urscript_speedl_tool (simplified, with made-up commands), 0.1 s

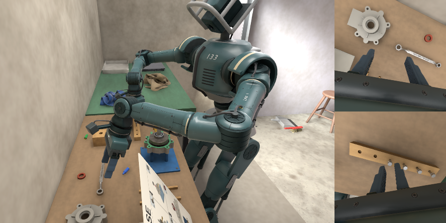R -153 522 986, 0 100 0, -64 0 77, 20. L -184 461 534, -34 93 -17, -36 4 93, 68. Base. Camera 598, 1 44 90, 100 -2 0

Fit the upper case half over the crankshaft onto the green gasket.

right: speedl(in_tool([0.000, 0.000, 0.000, 0.00, 0.00, 0.00]), a=5)
right: rq_move(209)
left: speedl(in_tool([0.130, -0.122, 0.185, 0.47, 0.23, -1.21]), a=5)
left: rq_move(98)
set_base([0.000, 0.000, 0.00])
